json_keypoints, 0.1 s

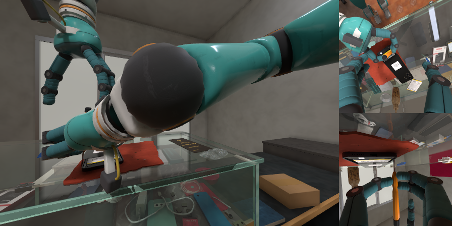R 476 43 48, 80 48 -37, -50 87 4, 6, tips 0 -13 129, 12 9 130, -12 9 131. L 479 51 146, -1 0 -100, 49 87 0, 119, tips 0 70 146, 12 -67 147, -12 -67 147. Base. Head -22 0. Camera 191 -34 113, 92 -38 0, -38 -92 0
{"right": {"points": [380.1, -14.1, 92.5, 482.1, 32.0, 47.4, 469.3, 54.1, 48.4], "thumb": [0.0, -13.3, 129.3], "index": [11.5, 9.4, 130.5], "middle": [-11.5, 9.4, 130.8]}, "left": {"points": [479.6, 50.2, 266.4, 512.8, 111.4, 146.4, 444.3, -10.0, 146.5], "thumb": [0.0, 69.6, 146.5], "index": [11.5, -67.0, 147.3], "middle": [-11.5, -66.9, 147.2]}, "base": [0.0, 0.0, 0.000], "head": [-0.391, 0.001]}

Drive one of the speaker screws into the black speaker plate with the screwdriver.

{"right": {"points": [380.0, -14.3, 92.6, 480.6, 34.2, 47.5, 470.7, 51.5, 48.3], "thumb": [0.0, -9.1, 127.1], "index": [11.5, 3.3, 126.1], "middle": [-11.5, 4.8, 128.6]}, "left": {"points": [479.8, 50.0, 266.5, 508.7, 103.7, 146.5, 448.7, -2.6, 146.5], "thumb": [0.0, 60.6, 145.5], "index": [11.5, -56.9, 146.3], "middle": [-11.5, -56.9, 146.2]}}
